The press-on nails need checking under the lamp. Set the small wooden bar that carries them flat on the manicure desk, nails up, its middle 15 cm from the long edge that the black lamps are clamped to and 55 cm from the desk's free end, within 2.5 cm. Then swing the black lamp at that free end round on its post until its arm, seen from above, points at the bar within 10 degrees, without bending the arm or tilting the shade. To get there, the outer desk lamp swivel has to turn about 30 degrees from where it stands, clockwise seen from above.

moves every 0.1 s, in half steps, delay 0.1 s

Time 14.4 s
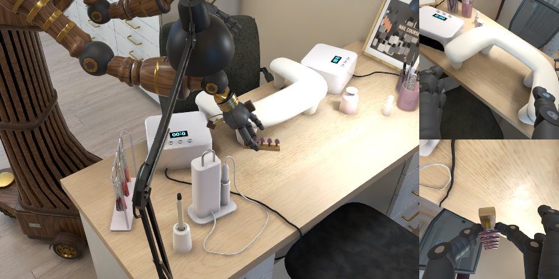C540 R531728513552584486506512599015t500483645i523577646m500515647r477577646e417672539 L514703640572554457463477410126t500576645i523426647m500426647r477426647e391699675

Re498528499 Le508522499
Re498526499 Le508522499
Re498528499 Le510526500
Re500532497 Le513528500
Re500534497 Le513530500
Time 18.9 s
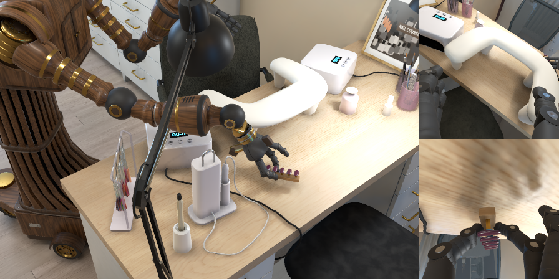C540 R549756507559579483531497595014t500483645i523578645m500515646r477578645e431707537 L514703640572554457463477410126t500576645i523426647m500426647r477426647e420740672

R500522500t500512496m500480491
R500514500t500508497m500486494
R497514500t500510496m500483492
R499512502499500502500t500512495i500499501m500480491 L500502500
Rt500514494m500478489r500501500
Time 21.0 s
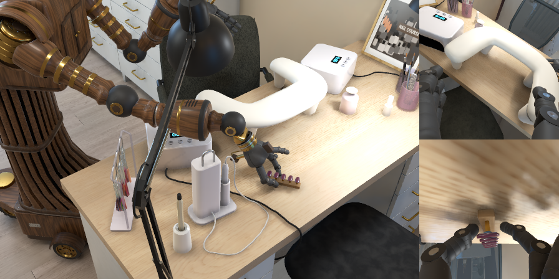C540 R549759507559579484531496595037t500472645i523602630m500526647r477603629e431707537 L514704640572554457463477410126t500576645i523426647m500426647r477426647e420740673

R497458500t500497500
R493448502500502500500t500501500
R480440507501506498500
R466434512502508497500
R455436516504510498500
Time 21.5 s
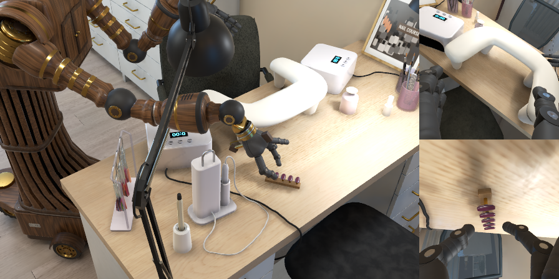C540 R545746508560578482534496594040t500470645i523602629m500528647r477603629e427714537 L514704640572554457463477410126t500576645i523426647m500426647r477426647e420740673

R448438519504514498500
R447444520504514495500
R453450519504512495500
R457456517504512498500
R461462515504510498500
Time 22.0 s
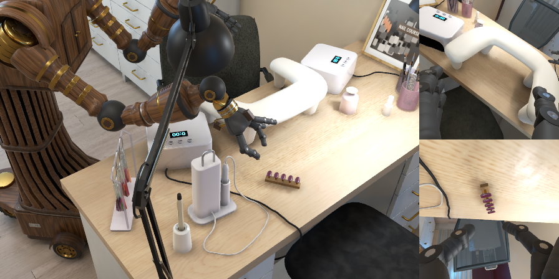C540 R531729513560577478545490589040t500470645i523602629m500528647r477603629e421723539 L514704640572554457463477410126t500576645i523426647m500426647r477426647e420740673

R466466515502508497500
R472472511501508498500
R484482505
R494494501500502500500
hold
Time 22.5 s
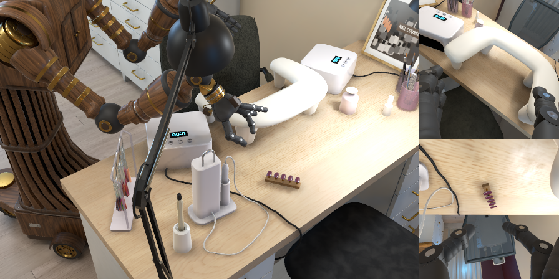C540 R525723516560576476549489586040t500470645i523602629m500528647r477603629e419726540 L514704640572554457463477410126t500576645i523426647m500426647r477426647e420740673

hold
hold
hold
L500500500
R500500500e497496500 Le494496501
Re494492501
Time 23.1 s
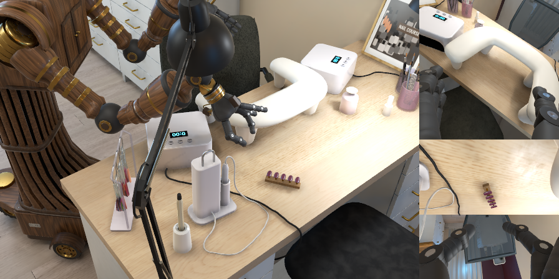C540 R525723515560576475550489586040t500470645i523602629m500528647r477603629e419725540 L514704640572554457463477410126t500576645i523426647m500426647r477426647e420740673

hold
Re494492501 Le489494502
Re492488501 Le486490502
Re492486501 Le483488502
Re490486503 Le483488502
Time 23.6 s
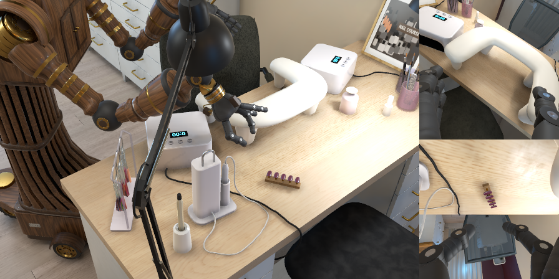C540 R525723515560576475550489586040t500470645i523602629m500528647r477603629e417723541 L514704640572554457463477410126t500576645i523426647m500426647r477426647e417737673

Re489484502 Le480484503
Re489482502 L500502500e479484502
Re489482502 Le479482502
Re489480502 Le478480503
Re488476503 Le478478503
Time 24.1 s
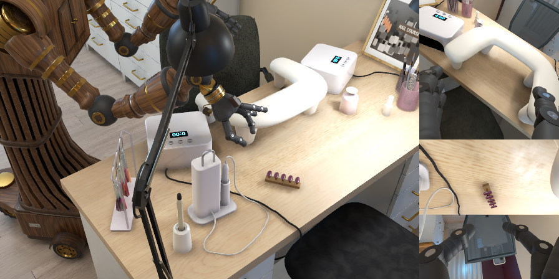C540 R525723515560576475550489586040t500470645i523602629m500528647r477603629e414717541 L514704640572554457463477410126t500576645i523426647m500426647r477426647e411732674

Re488474503 Le475476504
Re488474503 Le475474504
R499502502e488474503 Le476472502
Re488472503 Le476472502
Re489470502 Le476470502
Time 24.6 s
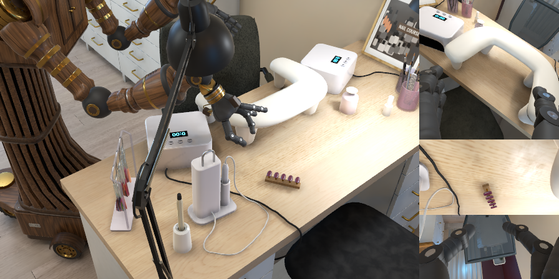C540 R525723516560576475550489586040t500470645i523602629m500528647r477603629e411710542 L514704640572554457463477410126t500576645i523426647m500426647r477426647e405724674

Re489470502 Le476470502
Re489470502 Le478470503
Re490468503 Le479468502
Re490468503 Le479468502
Re492468501 Le480468503
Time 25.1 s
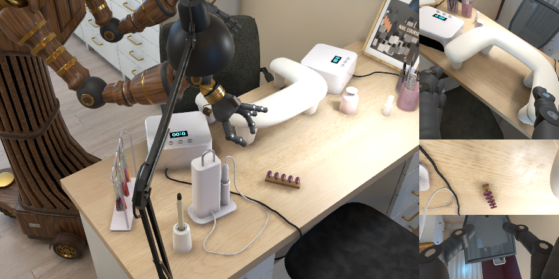C540 R525723516560576475550489586040t500470645i523602629m500528647r477603629e408701543 L514704640572554457463477410126t500576645i523426647m500426647r477426647e399716675

Re492468501 Le482468501
R500498500e493466502 Le482466501
Re493464502 Le482466501
Re493464502 Le483464502
Re493464502 Le484464501
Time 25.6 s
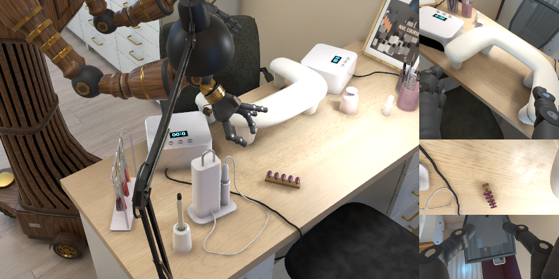C540 R525723516560576475550489586040t500470645i523602629m500528647r477603629e406691544 L514704640572554457463477410126t500576645i523426647m500426647r477426647e394706675

Re496464502 Le484464501
Re496464502 Le486464502
Re497462500 Le487464500
Re499462502 Le487462500
Re499460502 Le489462502
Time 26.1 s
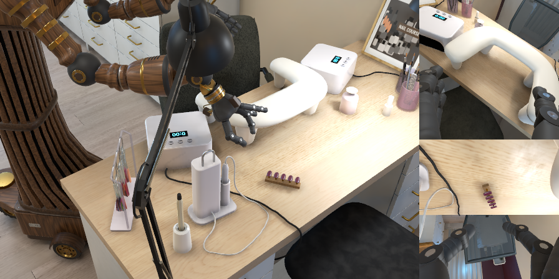C540 R525723516560576475550489586040t500470645i523602629m500528647r477603629e405681544 L514704640572554457463477410126t500576645i523426647m500426647r477426647e390696675

Re500460500 Le490462500
Re502460501 Le490462500
Re502458501 Le492462501
Re504458501 Le493462500
Re504464501 Le494468501
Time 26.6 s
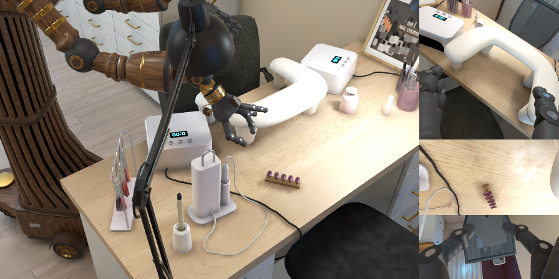C540 R525723516560576475550489586040t500470645i523602629m500528647r477603629e406669545 L514704640572554457463477410126t500576645i523426647m500426647r477426647e388685675

Re503470500 Le496474499
R498498499e503474500 Le497476500
R500496500e503474500 L500496500e497478500
Re504478501 Le497480500
Re503480500 Le497484500
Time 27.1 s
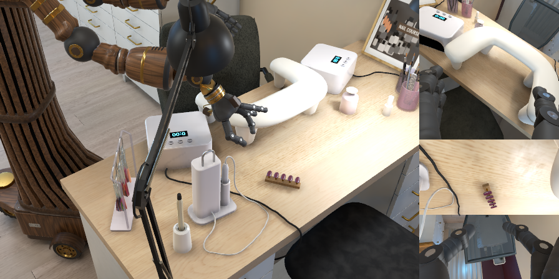C540 R525723516560576475550489586040t500470645i523602629m500528647r477603629e407661545 L514704640572554457463477410126t500576645i523426647m500426647r477426647e387679675

hold
Re503488500 Le497490500
hold
R500496500
hold
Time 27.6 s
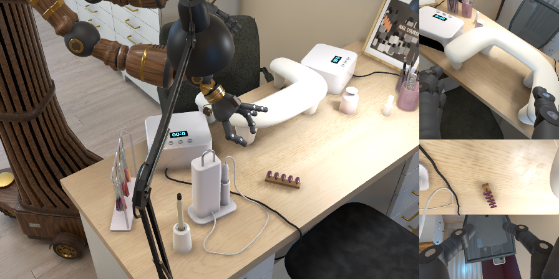C540 R525723516560576475550489586040t500470645i523602629m500528647r477603629e408659545 L514704640572554457463477410126t500576645i523426647m500426647r477426647e387676675

hold
hold
R479492494500502500500
R457488490501504498500
R441484488501506498500
R431478485500508497500
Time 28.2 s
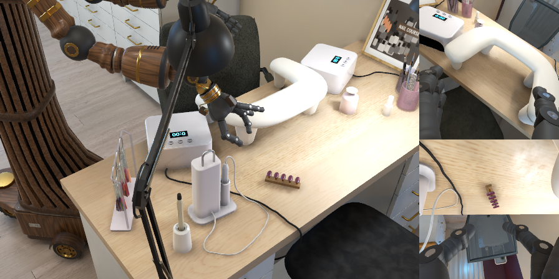C540 R519722514560576475551488585040t500470645i523602629m500528647r477603629e398665544 L514704640572554457463477410126t500576645i523426647m500426647r477426647e387676675

R420476483500510497500 L497498500
R413472479501512498500
R412464474500512500500
R413458469499514502500
R416450469496514505500
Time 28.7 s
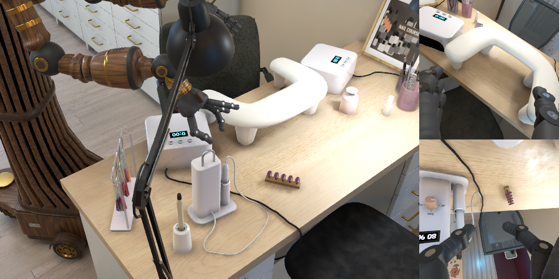C540 R496713508558575469560487579040t500470645i523602629m500528647r477603629e375674539 L514704640572554457463477410126t500576645i523426647m500426647r477426647e387677675

R420446467497514508500
R424442465497516508500
R428440463496518509500
R429438461494518511500
R432436461492516511500
